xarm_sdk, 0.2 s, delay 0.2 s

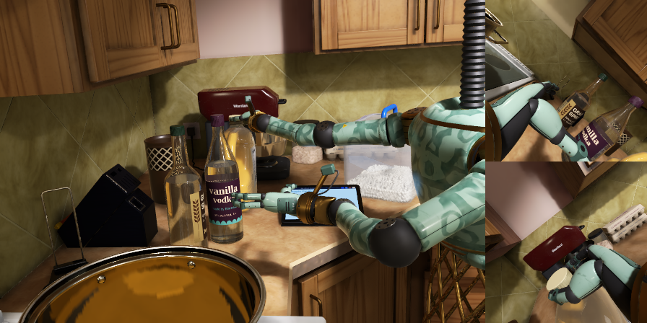R 487 -656 1199, 76 -64 -10, -64 -77 0, 28, tips 12 9 104, 12 61 105, 5 38 53. L 455 -121 1120, 31 -95 0, -95 -31 0, 81, tips 13 31 89, 18 -110 90, 4 -110 91. Camera 514 840 1448, -2 -97 -26, -100 4 -7
right.set_servo_cartesian([486.5, -655.9, 1199.2, -178.7, -84.1, -41.1])
right.set_gripper_position(294)
right.move_thumb(11.9, 9.0, 104.3)
right.move_index(12.0, 61.2, 105.4)
right.move_middle(5.2, 37.6, 52.8)
left.set_servo_cartesian([455.1, -121.4, 1120.4, -114.7, -90.0, -137.5])
left.set_gripper_position(850)
left.move_thumb(12.9, 31.5, 89.2)
left.move_index(17.7, -109.8, 89.9)
left.move_middle(3.6, -110.4, 91.0)

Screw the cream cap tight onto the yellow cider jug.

right.set_servo_cartesian([487.7, -655.3, 1199.8, -179.7, -84.1, -39.9])
right.set_gripper_position(138)
right.move_thumb(13.7, 20.8, 103.3)
right.move_index(14.1, 46.5, 102.0)
right.move_middle(5.2, 36.9, 53.4)
left.set_servo_cartesian([455.3, -120.3, 1120.5, -136.3, -90.0, -115.8])
left.move_thumb(13.0, 31.6, 89.3)
left.move_index(17.6, -110.1, 89.3)
left.move_middle(3.7, -110.7, 91.6)
